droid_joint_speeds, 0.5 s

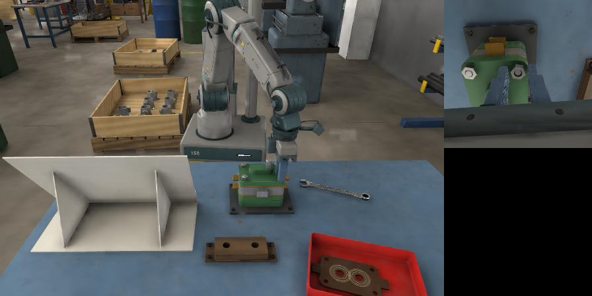R joints -15 25 19 100 -10 56 -61, 494 247 121, 0 0 -100, 99 16 0, 24. Torso joints 451. Base. Camera 1234 164 635, -86 -10 -51, -11 99 -1

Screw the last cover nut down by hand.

[0.31, 0.07, 0.42, 0.00, -0.24, 0.03, -1.98, 0.78, 0.000, 0.000, 0.000, 0.000]
